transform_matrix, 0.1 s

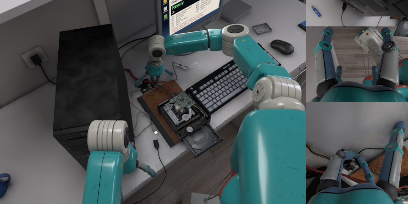R 438 -546 16, 12 2 -99, -56 82 -5, 6, tips 0 -10 123, 91 0 113, 0 9 122, -87 0 116. L 416 -46 276, 0 0 -100, 0 -100 0, 126, tips 0 73 123, 73 0 123, 0 -73 123, -73 0 123. Camera 269 138 937, 14 -52 -84, -99 -16 -7
right matrix: -0.817 -0.564 0.123 0.438 -0.566 0.824 0.024 -0.546 -0.115 -0.050 -0.992 0.016; gripper: 0.006; thumb: 0.000 -0.010 0.123; index: 0.091 0.000 0.113; middle: 0.000 0.009 0.122; ring: -0.087 0.000 0.116
left matrix: 1.000 0.002 -0.002 0.416 0.002 -1.000 0.000 -0.046 -0.002 0.000 -1.000 0.276; gripper: 0.126; thumb: 0.000 0.073 0.123; index: 0.073 0.000 0.123; middle: 0.000 -0.073 0.123; ring: -0.073 0.000 0.123

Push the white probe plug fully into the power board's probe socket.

right matrix: -0.821 -0.558 0.121 0.437 -0.559 0.829 0.025 -0.547 -0.114 -0.047 -0.992 0.018; gripper: 0.000; thumb: 0.000 -0.007 0.121; middle: 0.000 0.005 0.121
left matrix: 1.000 0.002 -0.001 0.416 0.002 -1.000 0.000 -0.046 -0.001 0.000 -1.000 0.276
